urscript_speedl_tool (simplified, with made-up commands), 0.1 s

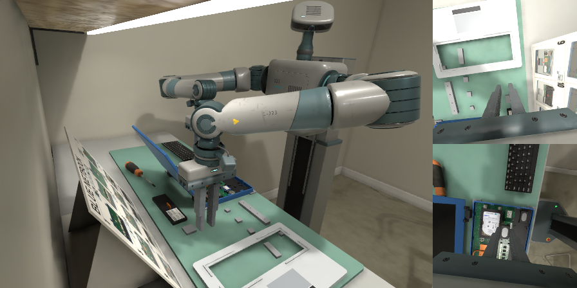R -36 378 897, 0 100 1, 84 0 54, 25. L -5 387 504, 0 100 0, -82 0 -58, 20. Base. Camera 462, 2 34 94, 100 -6 0

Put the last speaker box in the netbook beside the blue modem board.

right: speedl(in_tool([-0.260, 0.091, 0.002, 0.01, -0.02, -0.04]), a=5)
right: rq_move(255)
left: speedl(in_tool([0.003, 0.000, 0.001, 0.00, 0.00, 0.00]), a=5)
left: rq_move(215)
set_base([0.000, 0.000, 0.00])
